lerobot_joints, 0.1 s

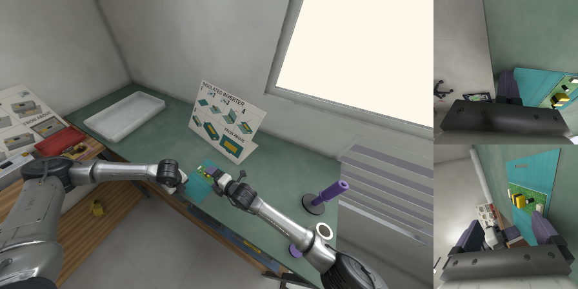R joints 56 11 -86 89 -131 19 98, 491 190 65, 24 90 -37, -9 -36 -93, 90. L joints 53 66 -79 122 -118 75 133, 396 310 14, 8 -2 -100, 96 -25 8, 0. Torso joints 330. Base. Head 27 50. Camera 229 35 656, 57 29 -77, 45 -89 0
{"right_j1.pos": 56.1, "right_j2.pos": 11.2, "right_j3.pos": -85.5, "right_j4.pos": 89.1, "right_j5.pos": -130.8, "right_j6.pos": 18.7, "right_j7.pos": 97.7, "right_grip.pos": 95, "left_j1.pos": 52.9, "left_j2.pos": 66.1, "left_j3.pos": -79.2, "left_j4.pos": 122.3, "left_j5.pos": -118.2, "left_j6.pos": 75.1, "left_j7.pos": 133.5, "left_grip.pos": 0, "t1.pos": 330.3, "forward.pos": 0.0, "left.pos": 0.0, "turn_left.pos": 0.0, "pan.pos": 27.0, "tilt.pos": 50.0}

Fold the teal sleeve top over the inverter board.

{"right_j1.pos": 55.7, "right_j2.pos": 11.1, "right_j3.pos": -86.4, "right_j4.pos": 88.2, "right_j5.pos": -130.4, "right_j6.pos": 17.9, "right_j7.pos": 97.2, "right_grip.pos": 100, "left_j1.pos": 50.3, "left_j2.pos": 69.8, "left_j3.pos": -78.0, "left_j4.pos": 127.5, "left_j5.pos": -127.3, "left_j6.pos": 68.1, "left_j7.pos": 137.6, "left_grip.pos": 5, "t1.pos": 329.6, "forward.pos": 0.0, "left.pos": 0.0, "turn_left.pos": 0.0, "pan.pos": 27.0, "tilt.pos": 50.0}
